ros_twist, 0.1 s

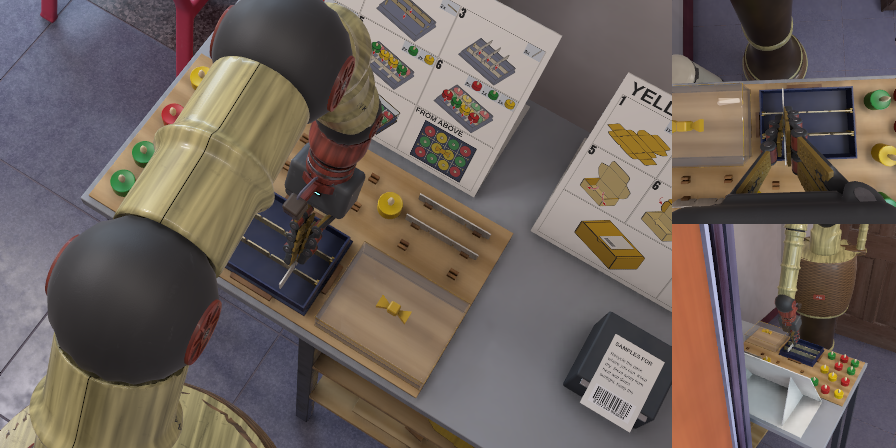R 460 -92 67, -35 12 -93, 34 94 0, 1. Camera 2 -177 1347, 37 3 -93, 20 -98 5

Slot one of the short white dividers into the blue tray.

twist: {linear: {x: -0.004, y: 0.010, z: -0.014}, angular: {x: 0.09, y: 0.01, z: 0.00}}
gripper: {position: 0.000}
